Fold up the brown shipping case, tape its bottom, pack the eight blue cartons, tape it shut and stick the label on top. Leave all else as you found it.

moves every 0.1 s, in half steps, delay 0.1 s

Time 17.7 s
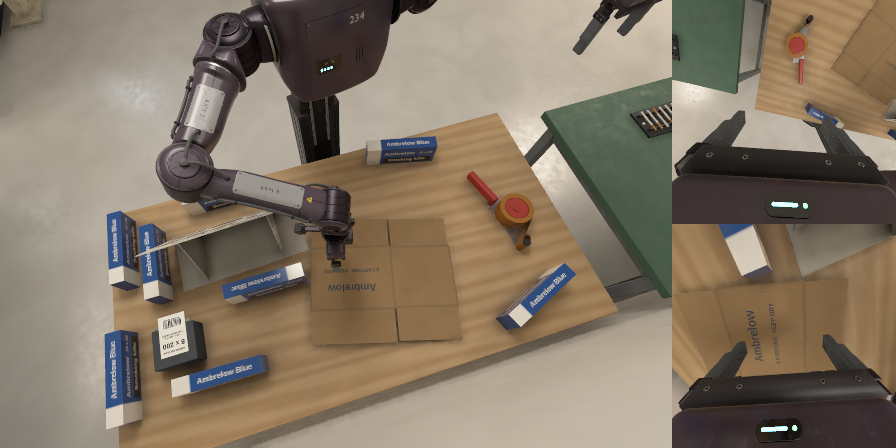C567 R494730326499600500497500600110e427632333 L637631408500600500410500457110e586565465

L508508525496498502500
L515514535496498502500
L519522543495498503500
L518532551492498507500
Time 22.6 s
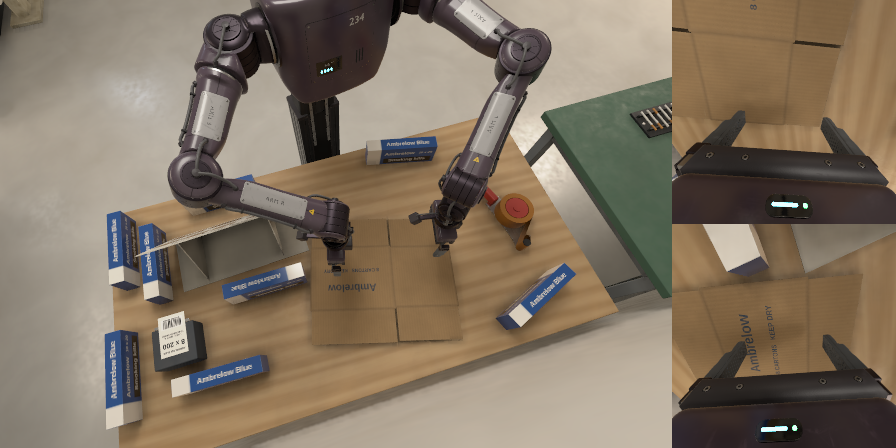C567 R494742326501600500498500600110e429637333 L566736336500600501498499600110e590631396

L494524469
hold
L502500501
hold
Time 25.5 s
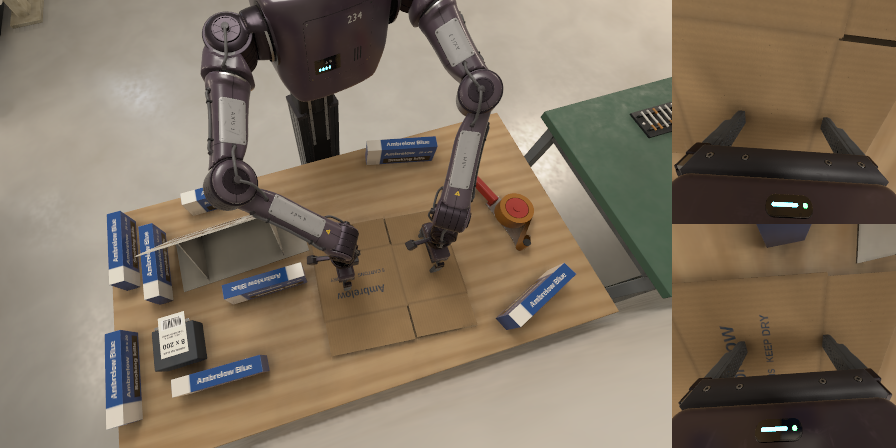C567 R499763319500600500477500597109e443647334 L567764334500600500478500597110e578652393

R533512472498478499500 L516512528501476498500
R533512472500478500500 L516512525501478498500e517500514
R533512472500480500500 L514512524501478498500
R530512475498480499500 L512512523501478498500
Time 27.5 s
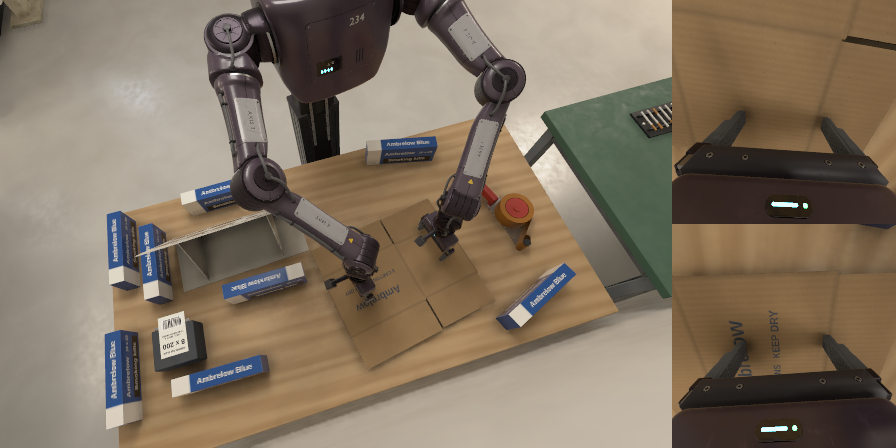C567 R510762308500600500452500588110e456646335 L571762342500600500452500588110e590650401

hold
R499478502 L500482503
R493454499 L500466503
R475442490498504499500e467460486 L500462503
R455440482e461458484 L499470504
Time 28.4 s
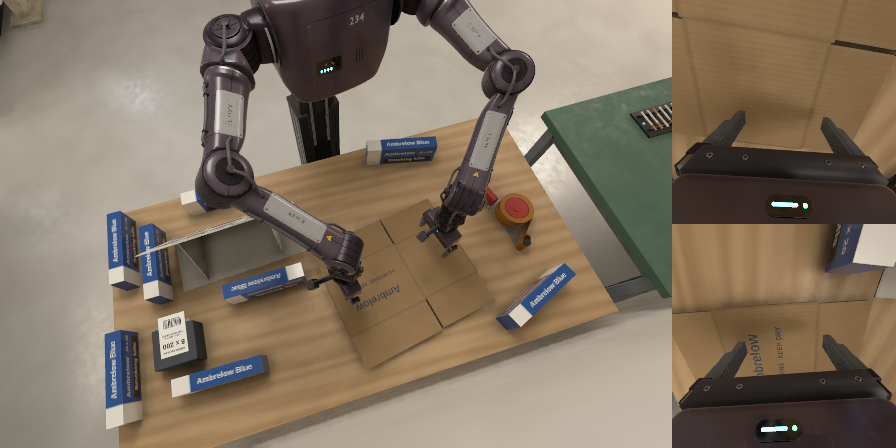C567 R498745303500600500455500590110e442634332 L571755342500600499452500588110e593646402

R484486495
L500498503
R500498503
hold
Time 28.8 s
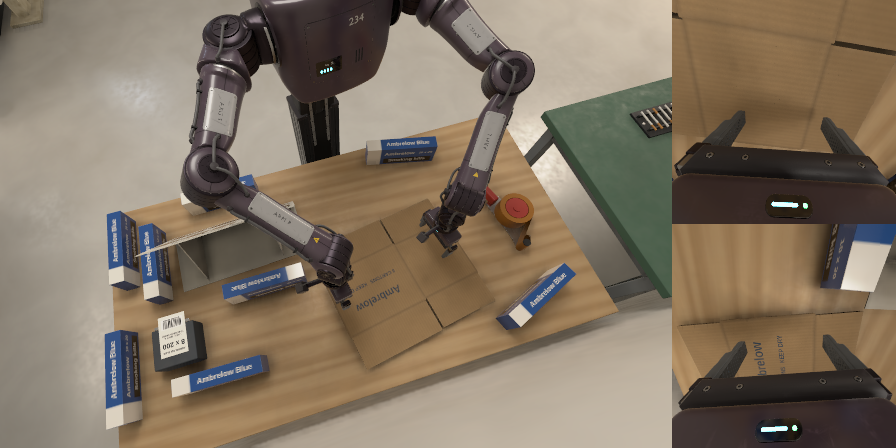C567 R494741301500600500456500590110e437632331 L571755342500600500452500588110e593646402

hold
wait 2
R500496503
hold
R500498503
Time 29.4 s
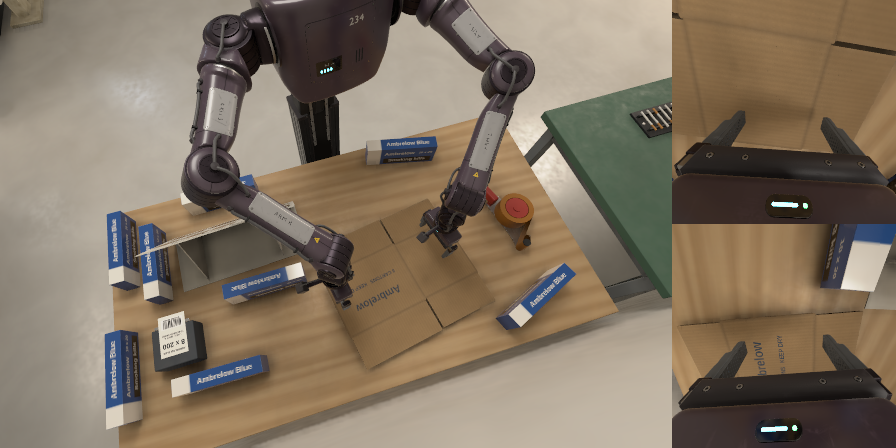C567 R494741301500600500456500590110e438632331 L571755342500600500452500588110e593646402

hold
hold
B503497502
B510487507
L499498502 B519474513
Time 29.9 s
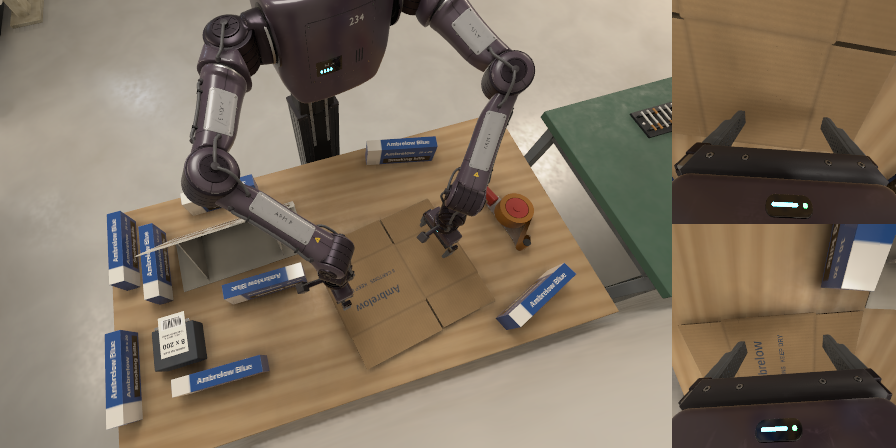C567 R494741300500600499456501590110e438632331 L571755341500600499451501587110e593646401

B524467516
B523468514
B516477510
L502496510500500500500
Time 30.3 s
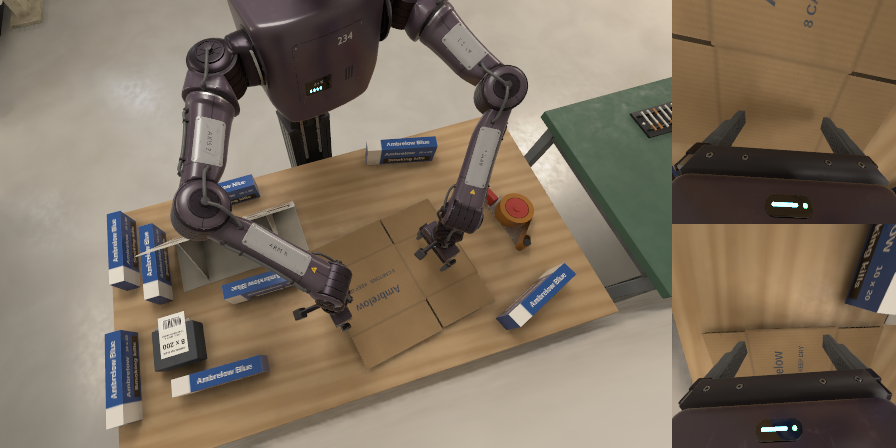C567 R492742284500600500452500588110e436632315 L567755329500600500448500585110e587646392

hold
hold
hold
hold
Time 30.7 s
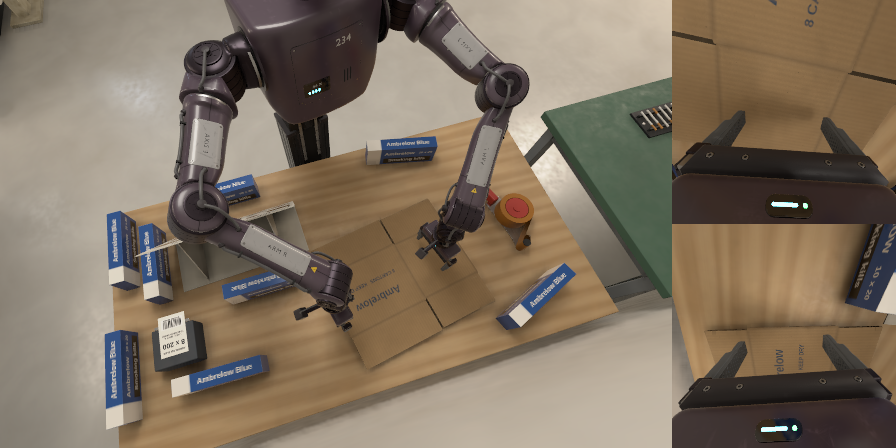C567 R494740287500600499451501587110e435632312 L569754332500600499447500585110e587646392

hold
hold
hold
hold
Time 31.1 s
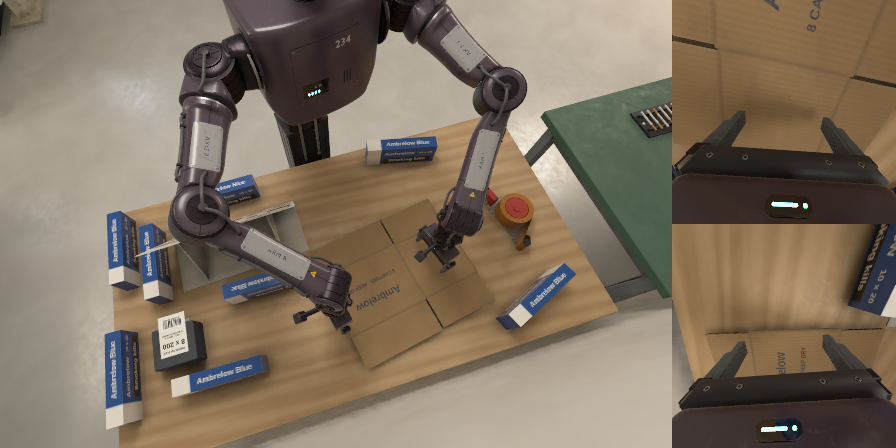C567 R492742284500600500452500588110e435632313 L568755329500600500447500585110e586646391

hold
R502498504 L524490514
R502498504 L551480523500502500500
L578468534500504500500
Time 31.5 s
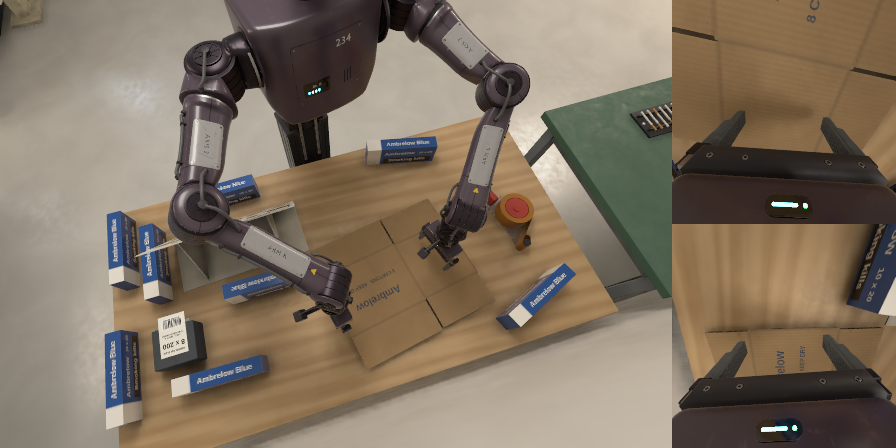C567 R493741285500600500452500587110e435632313 L571753332500600500448500585110e587645392

R501498506500502500500 L593462544500506500500
L598460548
R499498504 L590462544500504500500
L570470534500504500500e520474529
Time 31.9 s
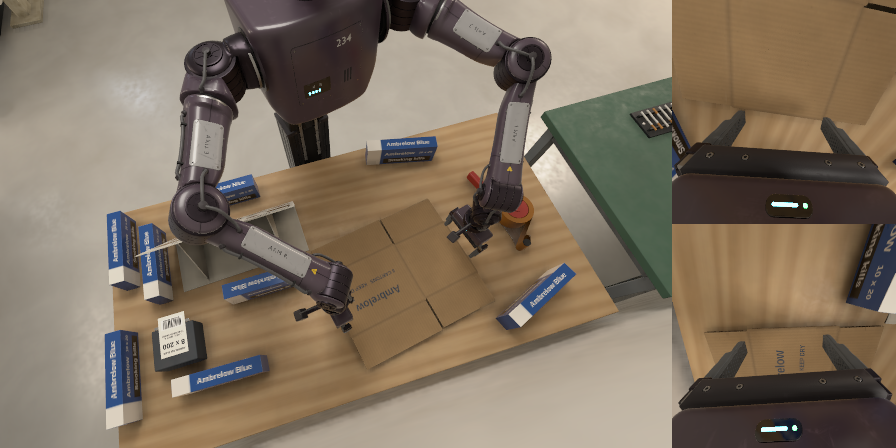C567 R493741286500600500452500588110e435632313 L591746340500600500450500587110e597639403

L548480523
L524488512
hold
hold
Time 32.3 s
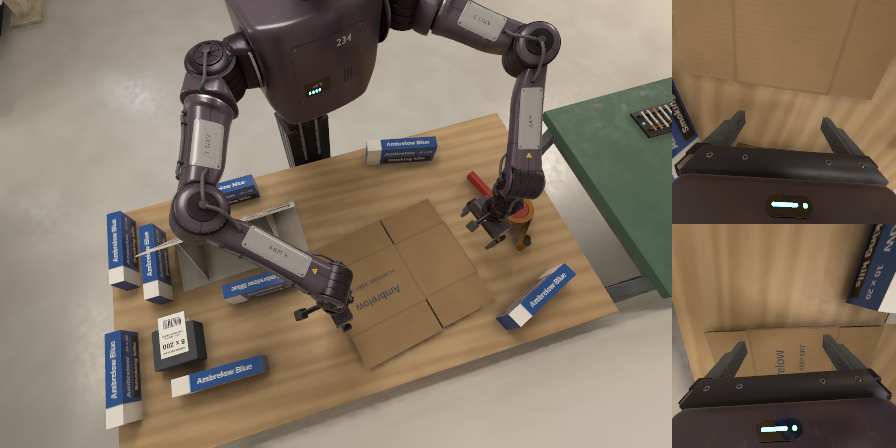C567 R493741286500600500452500588110e435632313 L601742344500600500452500588110e601635409

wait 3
R497498500 L496500502
hold
L497498500
hold
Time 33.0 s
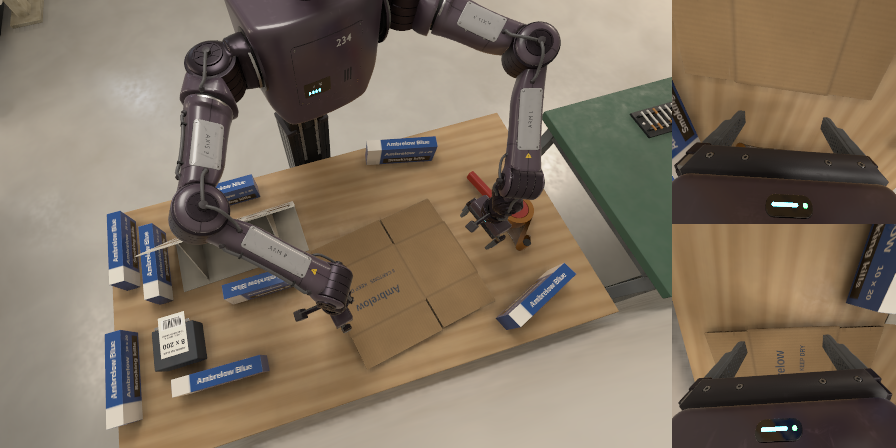C567 R493741285500600500452500588110e435632313 L600742344500600500452500588110e601635409

hold
R486518512500502500500 L494520495500506500500
R477542520500506500500 L492546488500510500500
R478564518500506500500 L492566491500508500500
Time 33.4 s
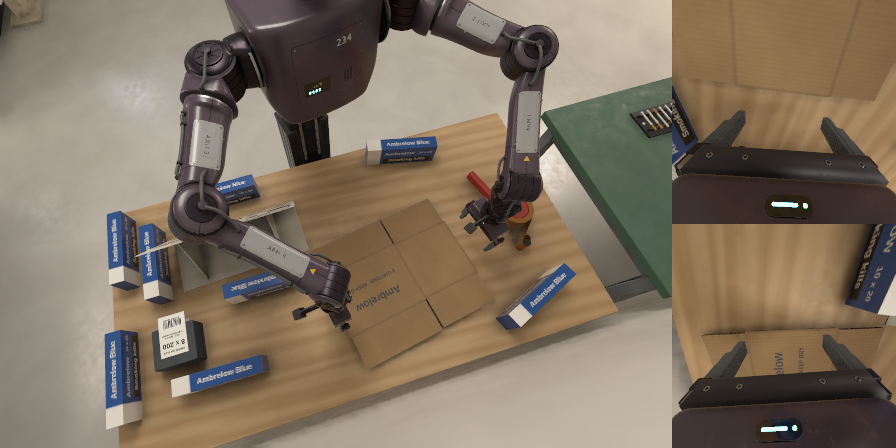C567 R491744287500600500453500589110e434633313 L600745343500600500454500589110e601636408

R485572509500504500500 L495570493
R492568507 L497566500
R499556504 L499552502
R499544504 L497540503
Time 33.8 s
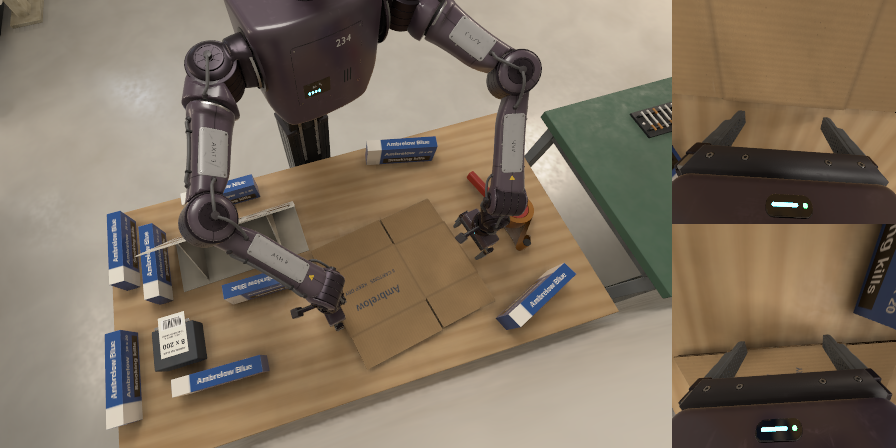C567 R489759288499600500456499590110e436642314 L599760342500600500457500590110e595645402

R501534506 L496530502
R506522505 L493520499
R512510507 L485508496
R514502508 L482502493
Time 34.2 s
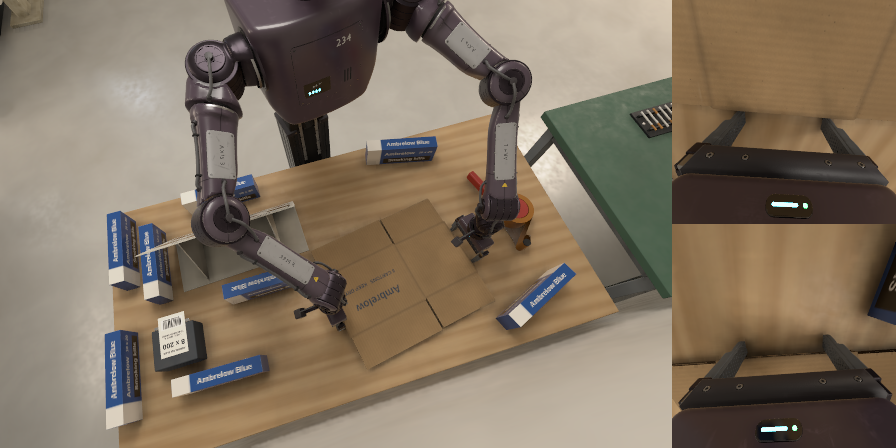C567 R490766289500600500456500590110e439647315 L598766341500600500456500590110e592650400

R514500511 L482500493
R518500512501500498500 L476500491
R522500515 L475500490
R523500516 L472490487
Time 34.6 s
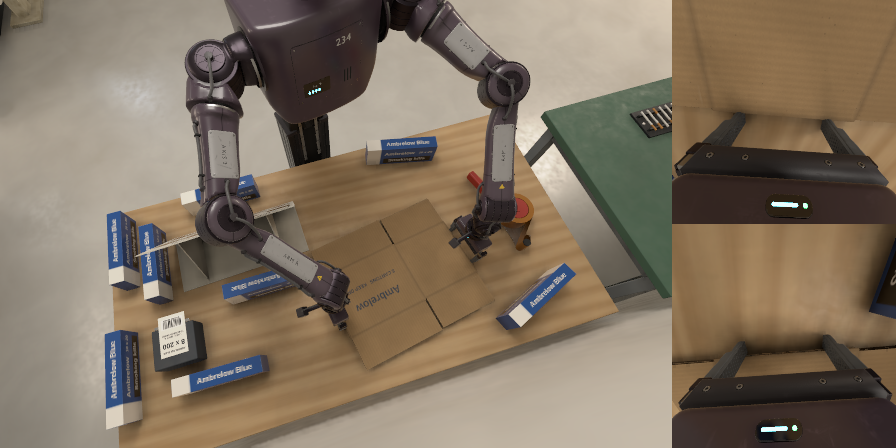C567 R491766289498600499457500590110e441648316 L597766341502600501456500590110e591650399

R526500516 L469476488
R529498518 L466456485
R532496521e522500502 L461440481e511466499
R536494522 L456432478
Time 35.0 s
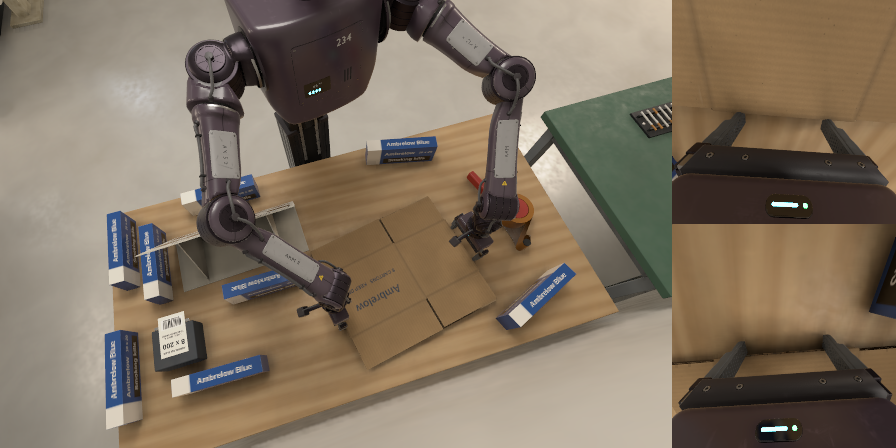C567 R491766289497600498456500590110e442648316 L597761341504600502456500590110e593647400

R542492524 L449434474
R546492526 L444448473
R550490527 L442466474
R551490529 L446482475
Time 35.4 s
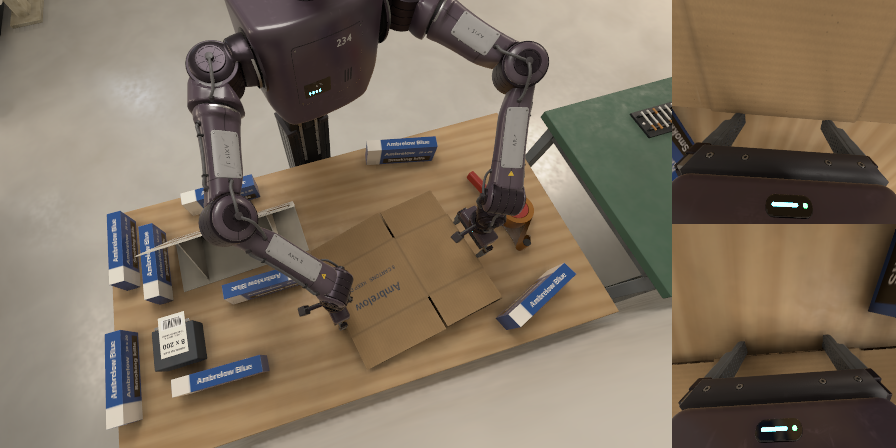C567 R491766290495600498457500590110e443647316 L596749340506600503456500590110e596640401

R553488527 L448496476
R547482525 L443496475491500518500
R539470521 L440490472490500522500
R533454519 L437484470490500522500
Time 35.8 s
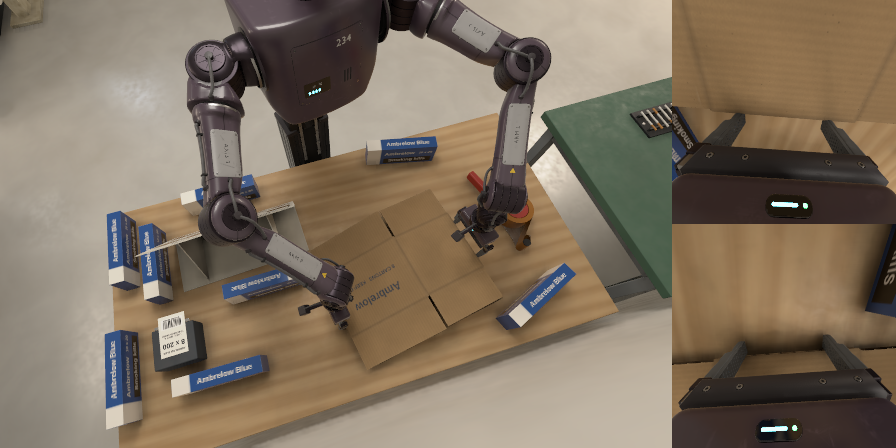C567 R490764290494600497457500590110e443647316 L595746340504600502457500590110e597638402

R530440517 L439478474489500520500
R527430514 L443478475491500518500
R522426510 L449478477492500517500
R517426508e478458495 L457476480491500518500
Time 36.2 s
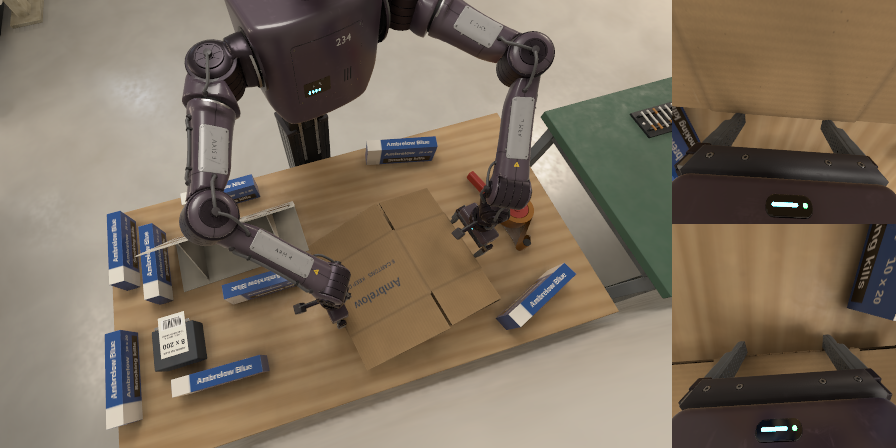C567 R490751289497600499457500590110e437640314 L590741338498600499457500590110e598637403

R511430506e483460496 L466474485489500520500
R505456507 L478482492493500515500
R503480505 L491490498
L493494499
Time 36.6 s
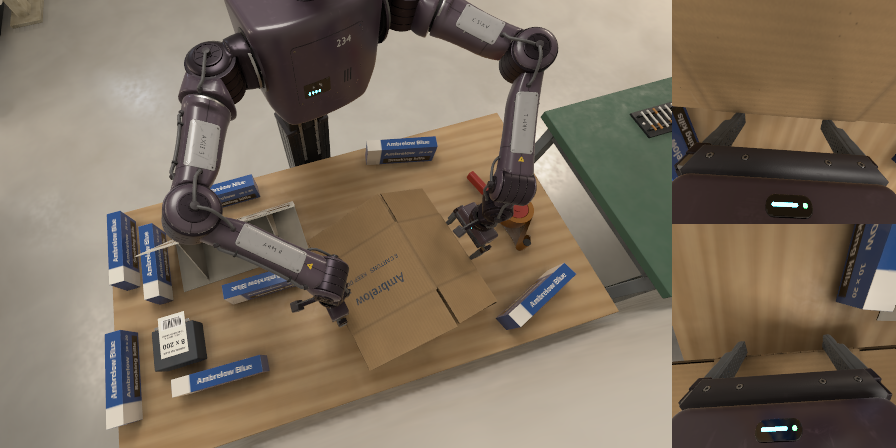C567 R491741290499600500457500590110e432632313 L586738335489599495457500590110e600636406

hold
R503494505 L493496499497500503500
R508478506500500500500 L487498497494500511500
R515460510499500502500 L478502492491500518500
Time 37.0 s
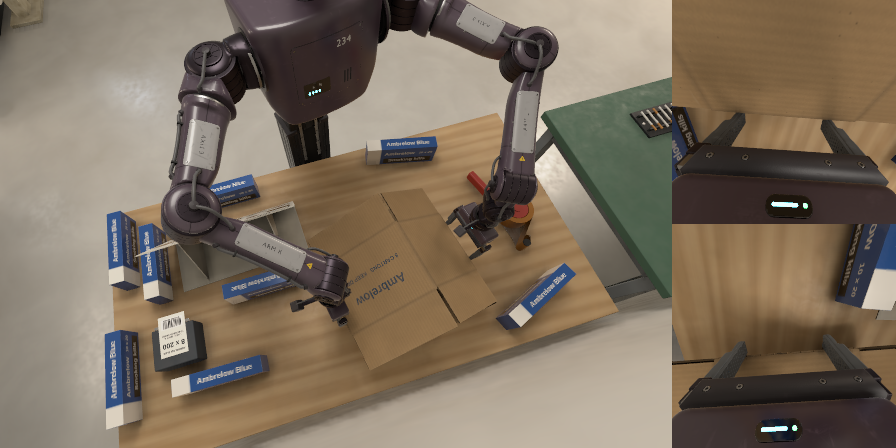C567 R491740290499600500457500590110e432632313 L585737335487599494457500590110e600636406

R524446514497498503500 L470504489488500524500
R530442517495498506500 L461502484487500526500
R538442520495500509500 L457502480486500527500
R546450526495500509500e564466503 L452502480486502527500
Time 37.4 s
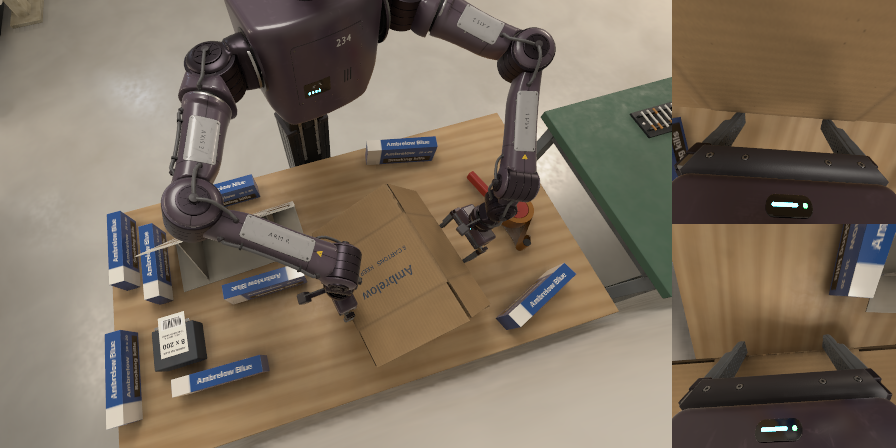C567 R496729292494600497456500590110e435627312 L579739332471595486456500590110e601639410

R556464530494500511500e581464508 L452506480486500527500
R562476532494498511500e593474516 L454510478486500527500
R565488534498498509500e591482522 L461516484486500527500
R565494534498500506500e584494524 L466510485486500527500
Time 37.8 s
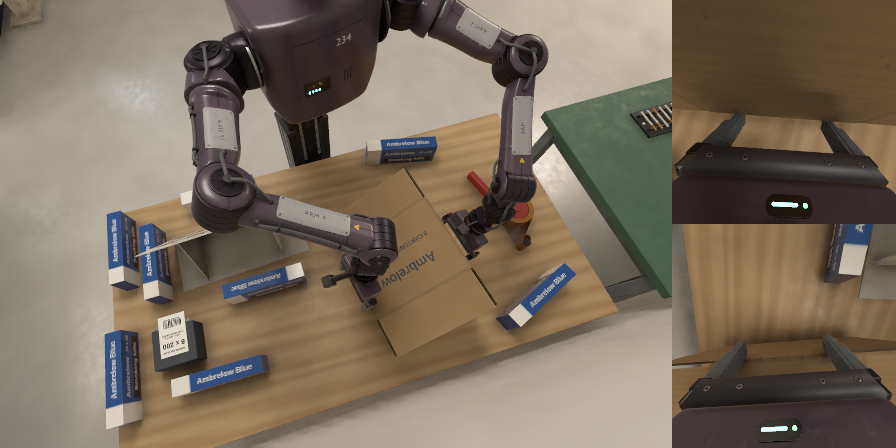C567 R508721298486599493456500590110e450620314 L571741328454586478457500590110e600644411

R558506534e569508522 L473512491488502524500
R549512529 L476508491488502521500
R534512522 L482504493491500518500
R522510515 L487502497494500513500
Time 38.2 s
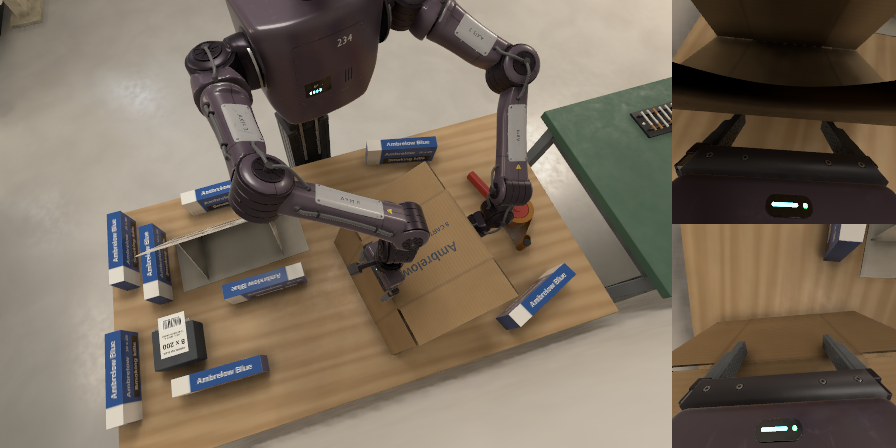C567 R520723304484598492457500590110e464620319 L567744326440574471457500590110e599650412

R514506508 L491500498495500506500
R509504508 L494498501497500503500
L496496502
hold
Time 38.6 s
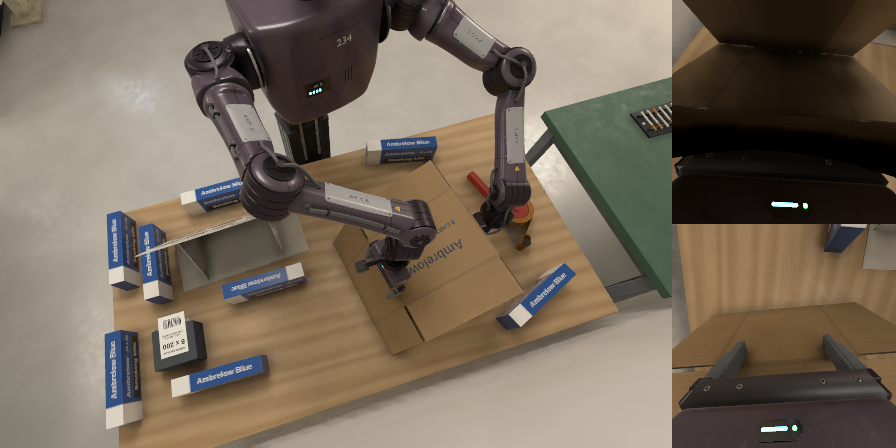C567 R523725305484598492457500590110e468622320 L566744326436570469457500590110e598653412

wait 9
R497498500 L496500502
R487494497 L499504502502500494500
R475490490 L502512504503500490500
R467488486 L506522505507500485500
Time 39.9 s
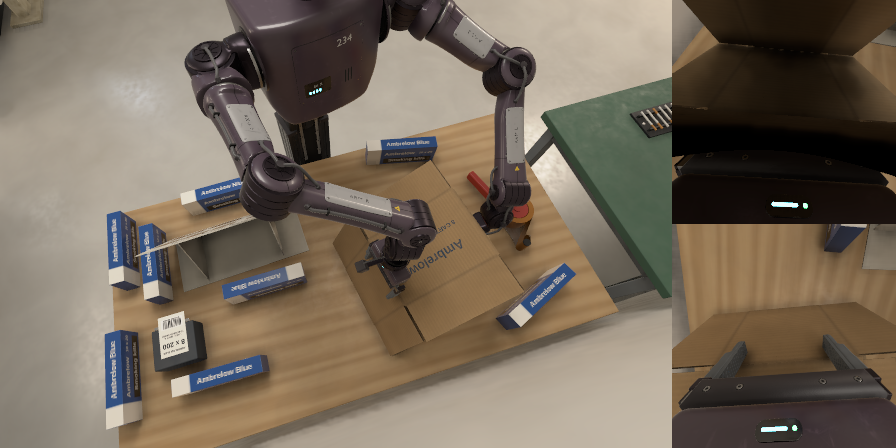C567 R522724305484598492456500590110e468622320 L566745326436571469457500590110e598653412

R464488487 L511532509511500480500
R467490486 L511540509510500478500
R469492488 L511544509509500479500
R470494489 L509546508508500481500
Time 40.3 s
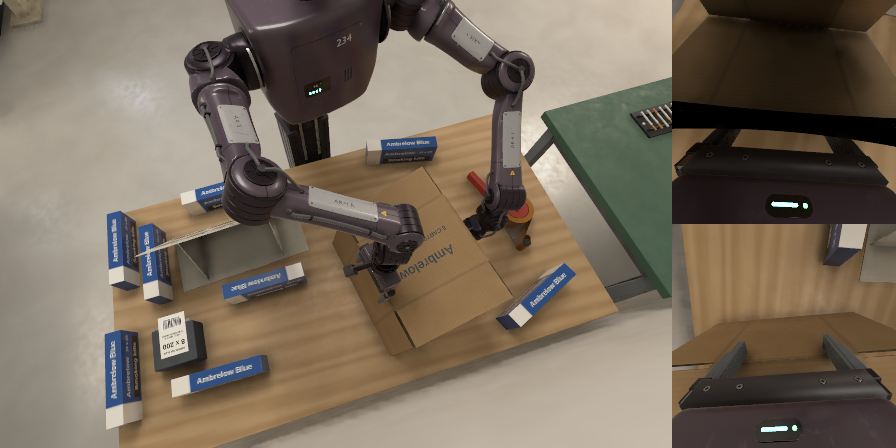C567 R516722302484598492456500590110e461620317 L569752327446580474456500590110e596653409

R472494490 L506544505507500482500
R475496490 L503538505507500485500e476506466
R478498492 L502532504506500487500e478506467
R481498495501500498500 L499520502504500488500
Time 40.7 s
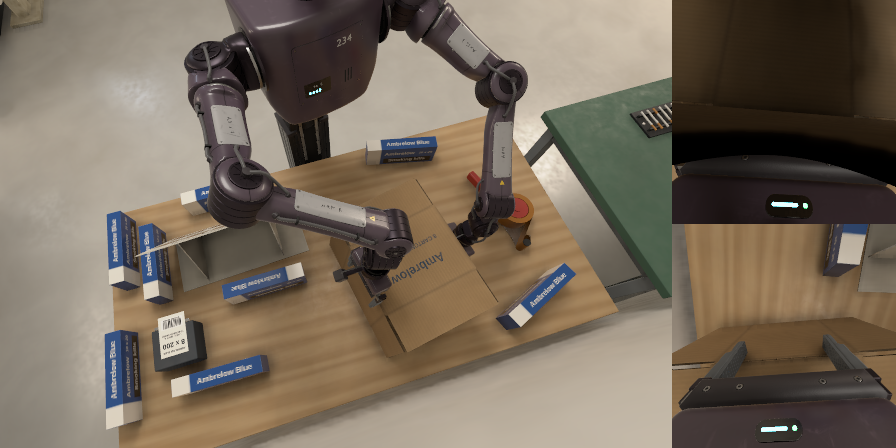C567 R510721299484598492456500590110e456619316 L570762328457588479457500590110e593655404

R482498493501500496500 L499512504506500489500
R475492490503500493500 L503504505505500491500
R467486486506500489500 L508500506503500490500
R466472485 L511490509504500488500
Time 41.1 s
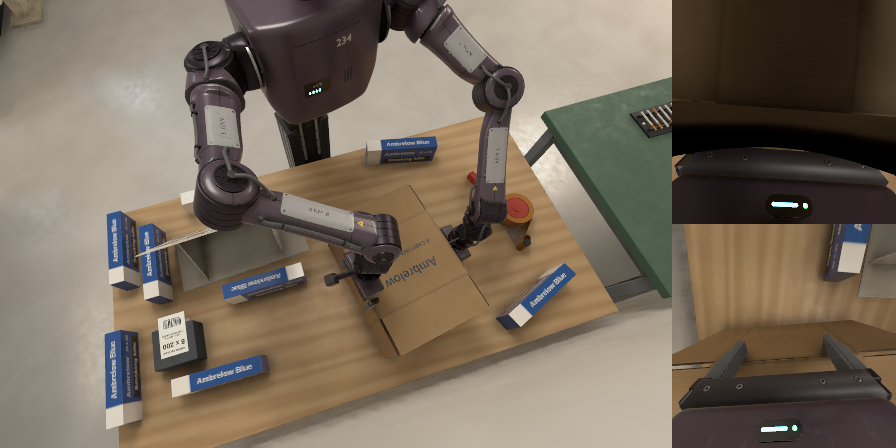C567 R506721297487599494456500590110e450618314 L571765328464592483457500590110e590655401

R467456486e469470501 L511476509506500489500
R472440490 L512460510507500488500
R475434493 L514454511506500487500
R484456497 L509468508
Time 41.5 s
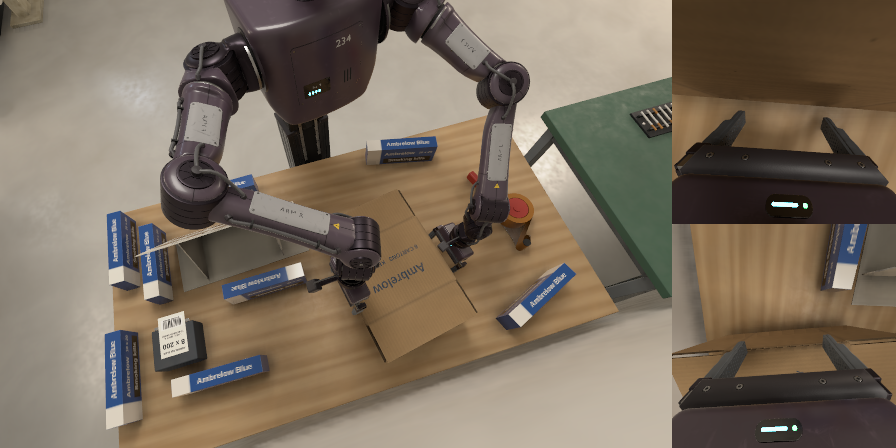C567 R499712293490599495456500590110e440612314 L573761329472595487457500590110e593651401

hold
R499500502
R500500500
hold
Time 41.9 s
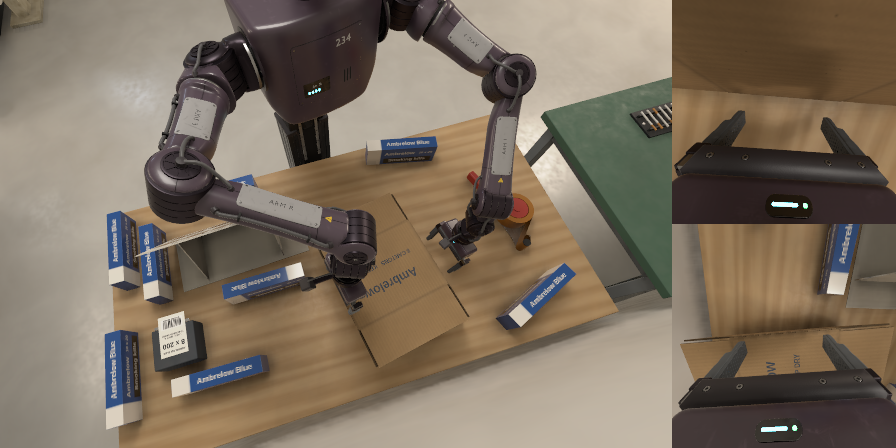C567 R497706293490599495456500590110e438610314 L575757330475596488457500590110e594648402

L497496503
hold
hold
R475494490499498494460 L508472506
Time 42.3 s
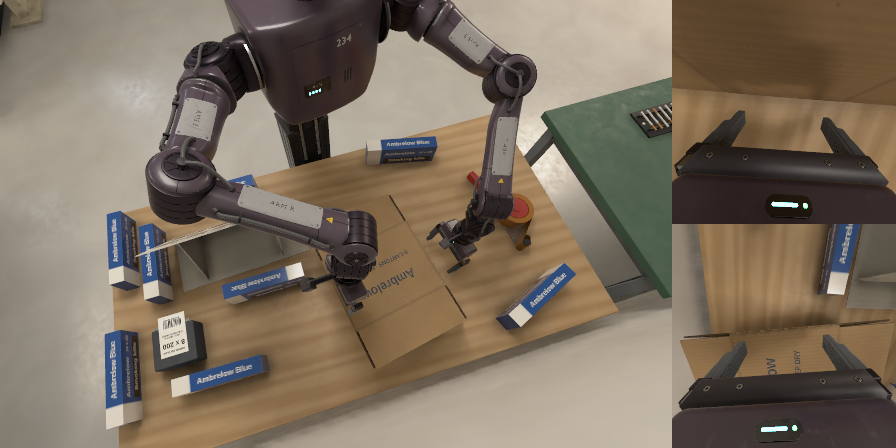C567 R497706293490599495456500590110e438610314 L575757330475596488457500590110e594648402

R455494479498494486460 L520444511500500500460
R459514485496482463460 L524422514493504502460
R475536496494470441500 L519420518482508506460
R486548504492464427460 L504444511460518514500
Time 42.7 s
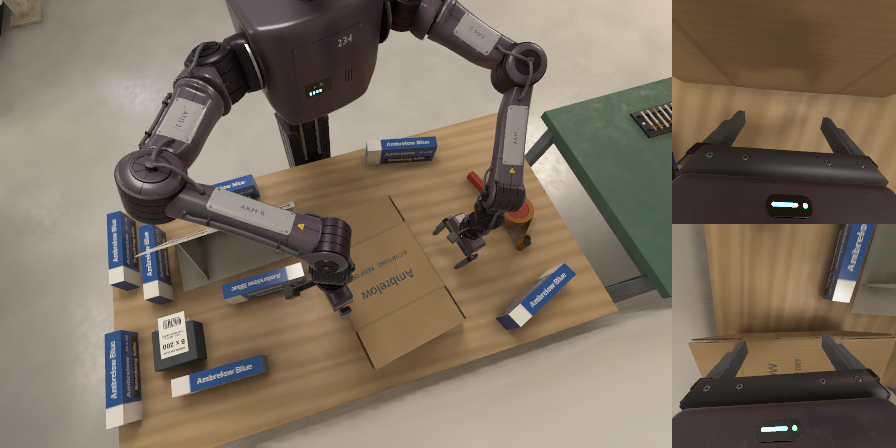C567 R491707289504600494451507587101e422611315 L579747332474596486458502591109e599643407

R492550509493462420464e357570560 L485476503439528525460
R494548508492462417500e394564558 L476492501425532529470e517530591
R493544505490462417500e439560544 L474494500422534530500
R489542504489464422500e481556518 L476492501423532528500
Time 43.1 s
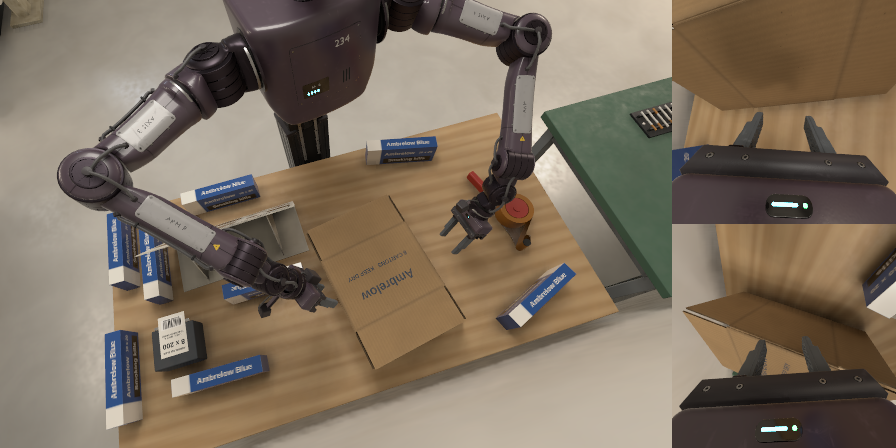C567 R489718291559581498443543570050e391625327 L576739333455578456472534590051e606643428

R483540505489466427500 L479494504429530528500
R484532507491468434500 L481492508436528523500
R484528510492472443500 L480492509444524519500
R487524513493476451500 L481492511451520520500
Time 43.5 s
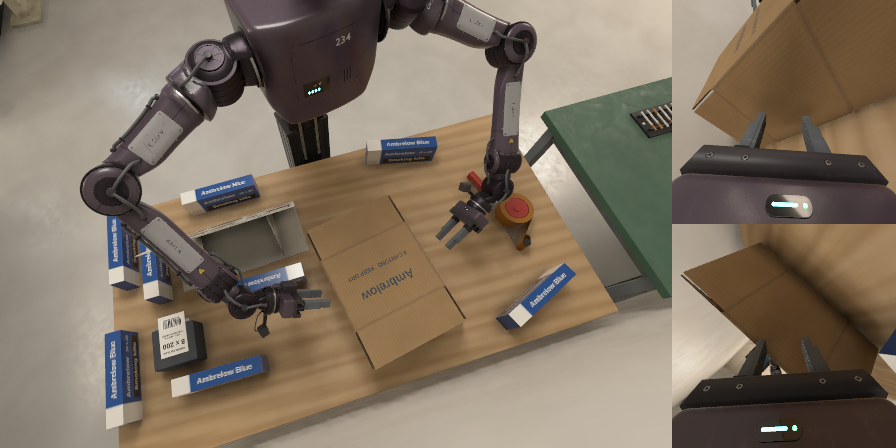C567 R486726291591540514460575553050e391639328 L572737333431538439480571567050e603654433

R489518514496480461500 L486496512462516515500
R490514512497486472500 L490498510471512510500
R494508511500494484500 L493498505485506506500
hold
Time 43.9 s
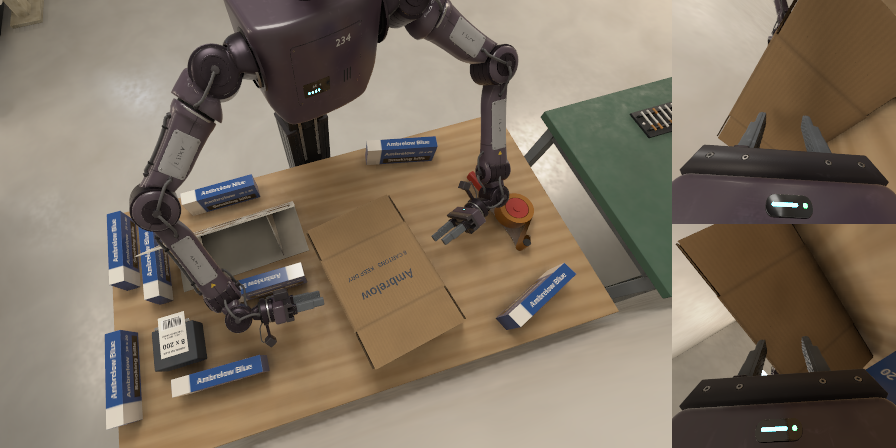C567 R484731293596513527476586545050e400660330 L569736335420512441479586546050e597665430

hold
hold
hold
hold
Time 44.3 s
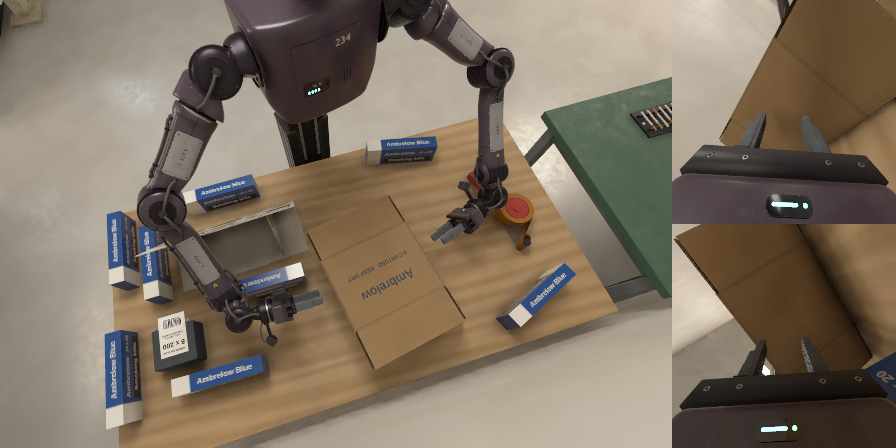C567 R484731293596510527478586545050e400662331 L569736335420510441478587545050e597666430

R502500501
hold
hold
R502498504 L496498502
R512498507497502500500 L476498488
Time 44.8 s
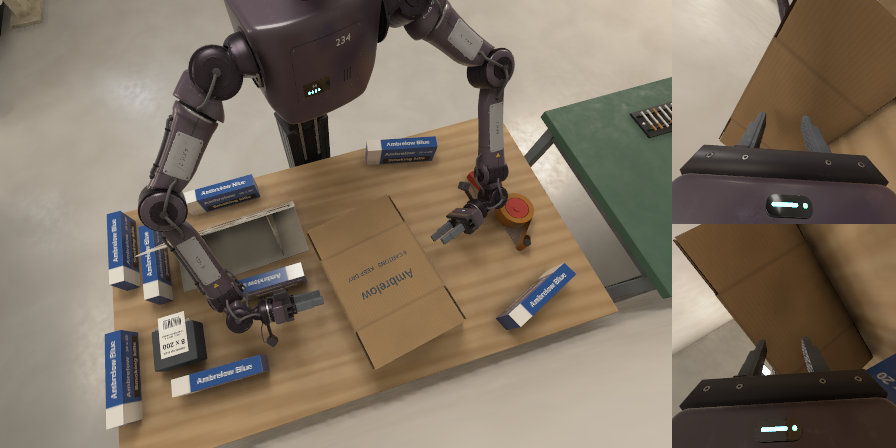C567 R484731293596510527478586545050e401662331 L569736335420510441478586545050e596667430

R523496513 L455498476
R532496518 L450498475
R536498519 L460498483
R539496521 L475496490
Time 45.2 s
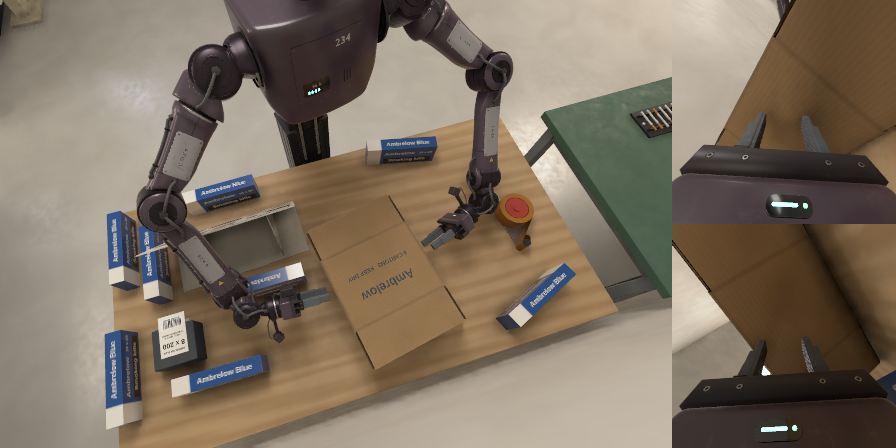C567 R489731296596511526478587545050e401661330 L560736330420510441478586545050e596667428

R541492523 L488492496
R541492525e518494487 L491492498497502500500
R543498527 L490494497
R536502522 L491496495499500502500
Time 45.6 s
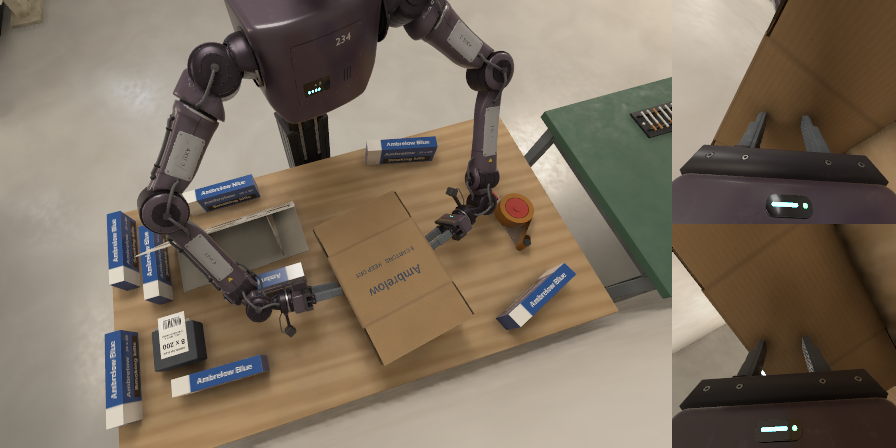C567 R497729299596510526479587544051e403659328 L559735330420511442479587545050e596667427

R527498517 L488492496
R523474516 L483468496
R522448515 L478442495
R519434515501500498500 L477432497
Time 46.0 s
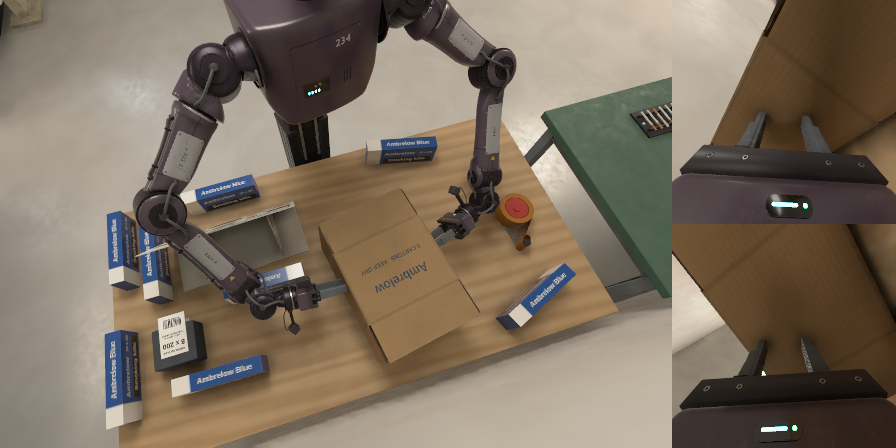C567 R500726300596511526478587544050e403657327 L561731329420511440478587545050e597666429

R519434518504498501500 L474436500502502501500
R522432515513498503500 L476434501511502506500
R524430514522496508500 L476430504520502511500
R527428514533496514500 L477426510530500517500
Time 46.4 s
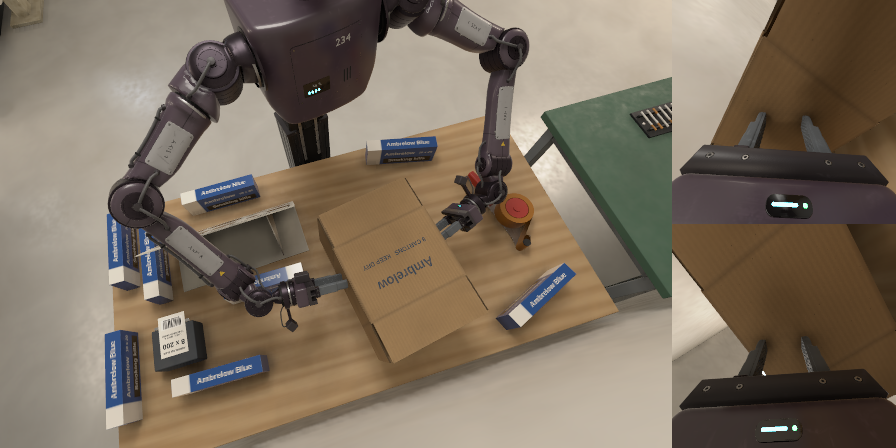C567 R500713301596513527475583550050e396646326 L561718330421512440475583550050e602657435

R529426515542496518500 L477426512539500521500
R527428517546494519500 L477428512542500524500
R527436517546494519500e508476491 L477434512542500524500
R529446515545496521500e512480489 L478442511541500525500
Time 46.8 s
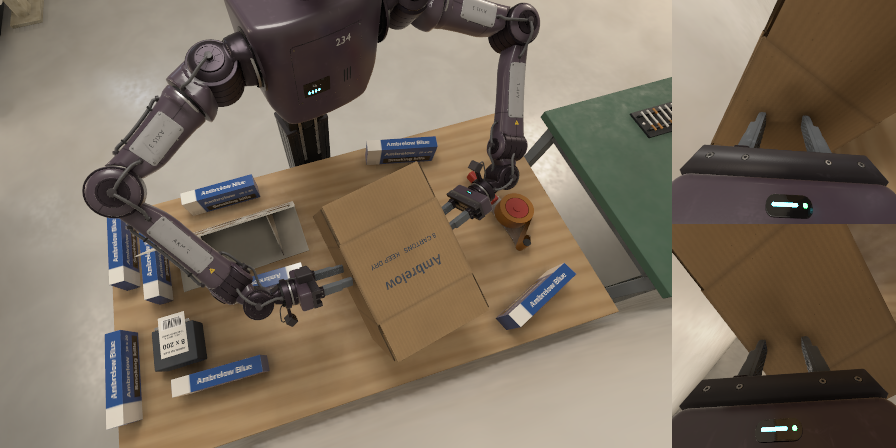C567 R502699301592518534462559571050e392637327 L561704334420517442461559571050e606648443

R531454515545496521500e520488485 L480450512541500525500
R530464517545496521500 L480458512541500525500e504484501
R529472518544496522500 L480466512541498525500
R529482518544496522500 L480474512541498525500
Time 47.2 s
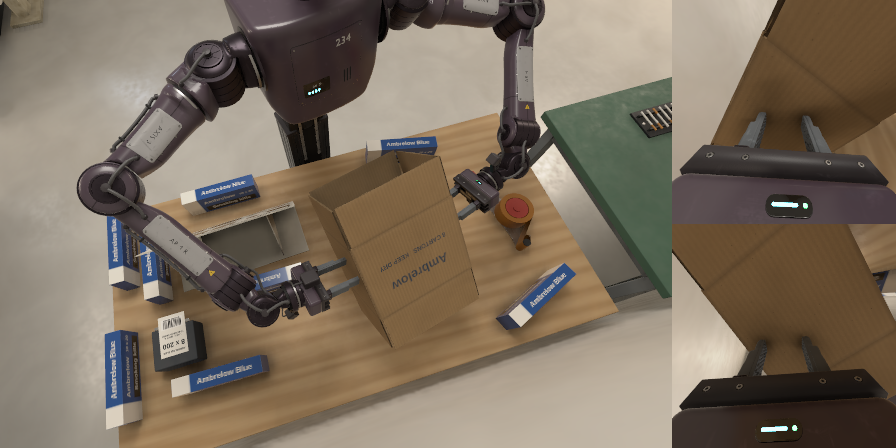C567 R504691301587521544452525584051e394633325 L562695338418521446451525584050e607643448

R531490519542498524500 L480480512540500527500
R528500523542498524500 L480488512540500527500
R528504523542498524500 L480496512540498527500
R527514524542498524500 L479504514540498527500
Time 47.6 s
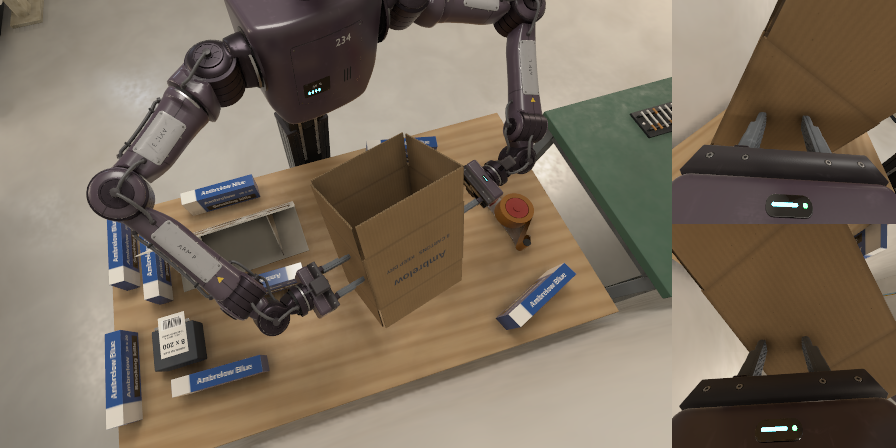C567 R507691302582522553448488585050e398634322 L562693341416521450447488584050e607642450

R527522527541498525500 L479508514540498527500
R526530526535498523500 L478518511534500525500
R524536524526498519500 L479528506523500519500
R521542522517500511500 L479536501514500511500
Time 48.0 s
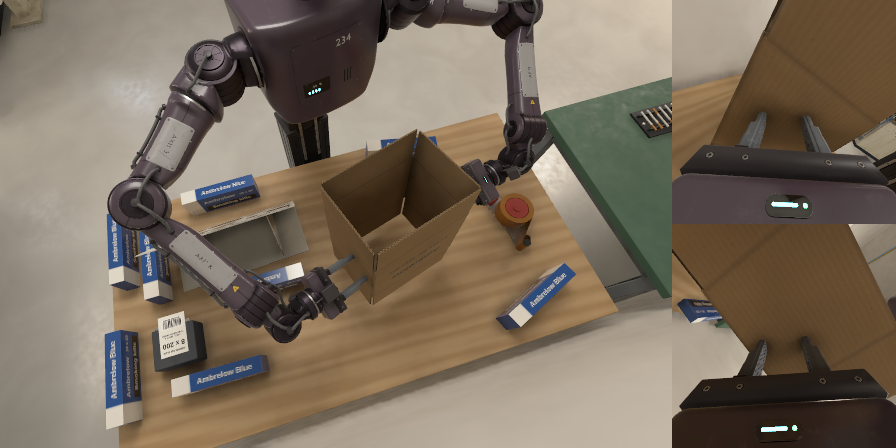C567 R509696304577519561450456575050e405638319 L563697345413519454450456575050e607643450

R518550519 L477542497506502505500
R516556518503502503500 L475550496500502503500
R515556517 L475552493
R515536517 L478532492499502502500
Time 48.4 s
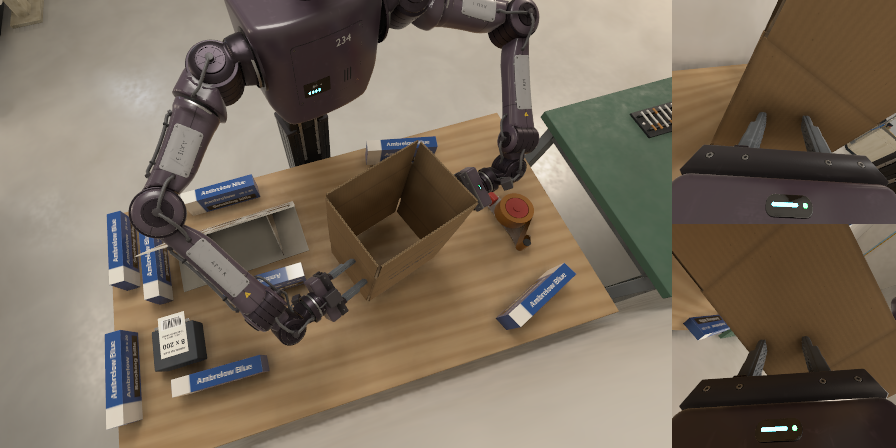C567 R509707305576518563452450572050e411644319 L563708346413519454451450572050e606648447

R516512515
L478500495
hold
hold
